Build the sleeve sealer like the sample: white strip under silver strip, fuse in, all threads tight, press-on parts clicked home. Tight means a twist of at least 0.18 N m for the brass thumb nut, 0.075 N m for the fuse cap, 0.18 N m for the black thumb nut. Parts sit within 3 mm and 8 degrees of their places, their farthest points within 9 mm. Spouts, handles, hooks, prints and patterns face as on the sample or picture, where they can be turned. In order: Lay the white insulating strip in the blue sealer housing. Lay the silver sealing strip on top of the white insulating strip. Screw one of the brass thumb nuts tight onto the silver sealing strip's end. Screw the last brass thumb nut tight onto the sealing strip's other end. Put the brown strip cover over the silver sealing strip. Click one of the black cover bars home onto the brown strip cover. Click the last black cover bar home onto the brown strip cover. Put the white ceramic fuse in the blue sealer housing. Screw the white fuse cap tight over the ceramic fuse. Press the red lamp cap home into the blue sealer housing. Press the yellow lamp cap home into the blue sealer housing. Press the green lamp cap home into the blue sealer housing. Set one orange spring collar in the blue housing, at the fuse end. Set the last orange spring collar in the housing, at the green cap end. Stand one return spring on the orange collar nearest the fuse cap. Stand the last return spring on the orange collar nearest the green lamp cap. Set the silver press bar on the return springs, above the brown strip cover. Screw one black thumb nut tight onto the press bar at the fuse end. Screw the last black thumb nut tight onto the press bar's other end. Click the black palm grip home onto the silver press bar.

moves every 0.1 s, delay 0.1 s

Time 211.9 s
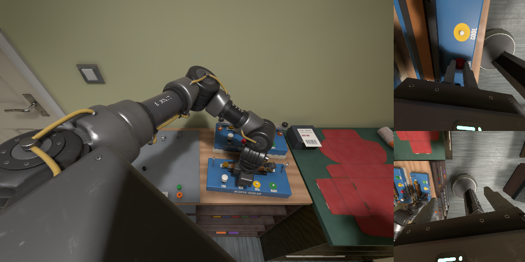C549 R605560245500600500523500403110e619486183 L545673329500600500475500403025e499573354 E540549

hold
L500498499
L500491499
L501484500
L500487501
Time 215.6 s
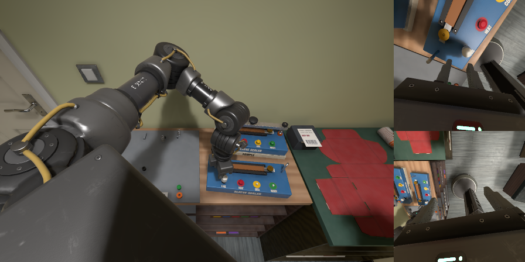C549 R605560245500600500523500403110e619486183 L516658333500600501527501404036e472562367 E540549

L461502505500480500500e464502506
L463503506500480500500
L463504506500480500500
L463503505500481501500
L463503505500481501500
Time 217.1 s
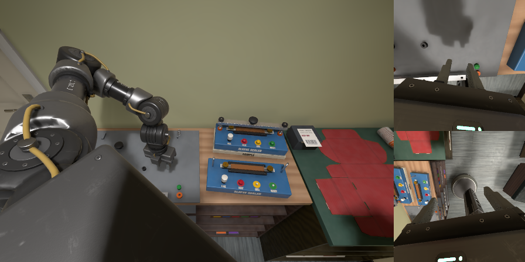C549 R605560245500600500523500403110e620486184 L460662342500600500597500476036e408562359 E540549

L477502503500488500500
hold
L500500500
hold
hold
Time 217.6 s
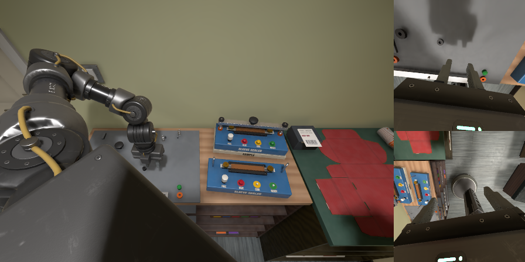C549 R605560245500600500523500403110e620486184 L452663343500600500600500490036e401561355 E540549

L485502502500492500500
L470503505500485500500
L462503506500481500500
L462503506500480500500
L462503505500479500500
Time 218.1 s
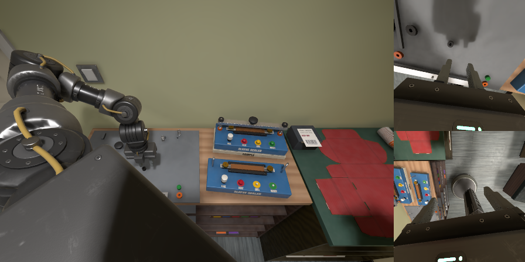C549 R605560245500600500523500403110e620486184 L441664345499600500599501510036e389559347 E540549

L463503506500480500500
L463502506500480500500
L462503506500480500500
L462503505500480500500
L462503506500480500500
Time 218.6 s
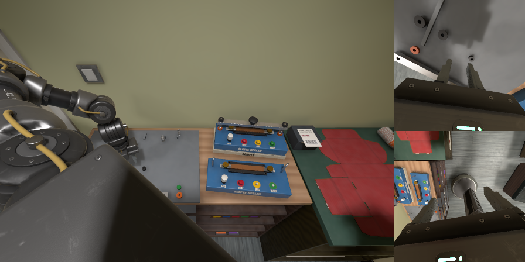C549 R605560245500600500523500403110e620486184 L420666348500600499588501547036e377555334 E540549

L462503506501480500500e483494476
L463503505501480500500e485495477
L463503505500480500500e487496480
L463502506500481500500e489495483
L463503506500480500500e491496485
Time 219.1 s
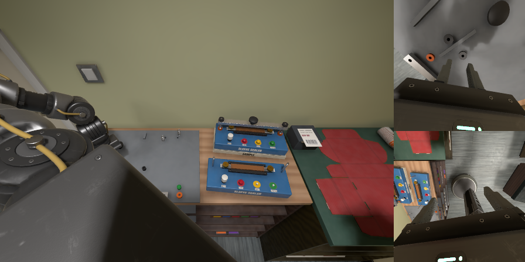C549 R605560245500600500523500403110e620486184 L403667351500600500569500572036e370552324 E540549

L463503506500480500500e492497487
L463503506500480500500e494498489
L463502506500481501500e494499491
L462503505500480501500
L463503506501480500500
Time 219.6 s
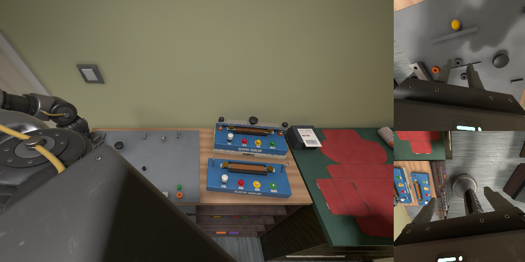C549 R605560245500600500523500403110e620486184 L384669354500600499540501592036e367551318 E540549

L463505506500481500500
L465507506500482500500
L475512504500487501500
L487516502500492501500
L496512501
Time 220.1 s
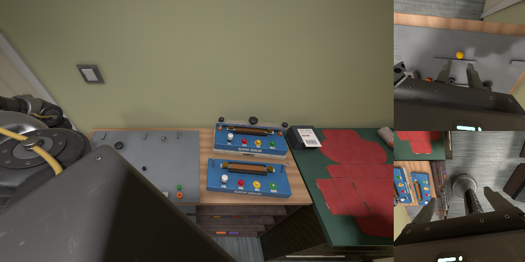C549 R605560245500600500523500403110e620487184 L368673357500600500512500599036e368553320 E540549

L499505500
L500500499501500500500
L500499499
hold
L500501500
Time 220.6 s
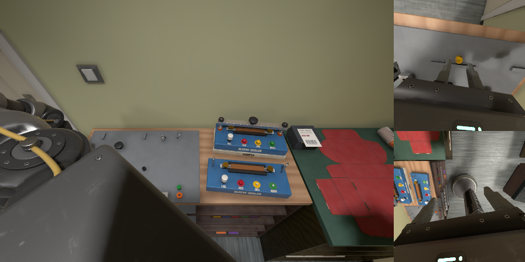C549 R605560245500600500523500403110e620487184 L368675357500600500510500599036e368554321 E540549

L500504500
L500505500e503501508
L500506500e505500510
L500506499e505500509
L500506499e504501507
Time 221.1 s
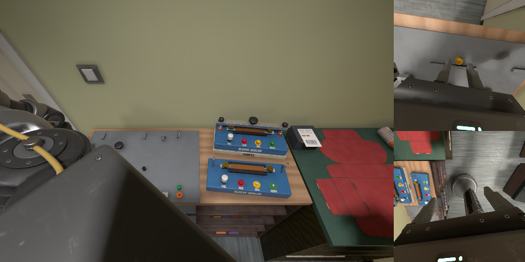C549 R605560245500600500523500403110e620486183 L368677357500600500510500599036e370554324 E540549

L500505499e504500506
L500506499
L500506500
L500506500
L500505500
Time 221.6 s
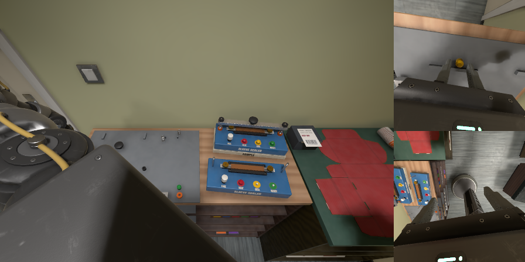C549 R605560245500600500523500403110e620486184 L368680356500600500510500599036e372555327 E540549

L500505500
L499506500
L500505500
L501503500e504500508
hold
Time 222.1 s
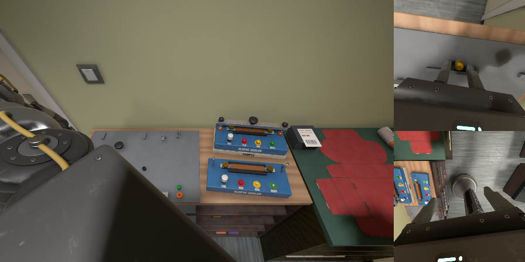C549 R605560245500600500523500403110e620486184 L368683356500600500510500599036e374556330 E540549

L500501499
hold
L500500500500500500477
hold
hold
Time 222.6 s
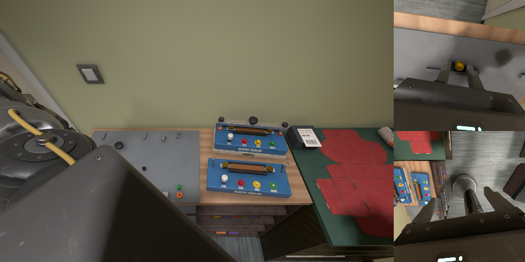C549 R605560245500600500523500403110e620486184 L367683356500600500510500599028e375556331 E540549

hold
hold
hold
L504486499500500500493
Re500500500 L511474498500500500504e487483481
L527474495500499500500e489484482
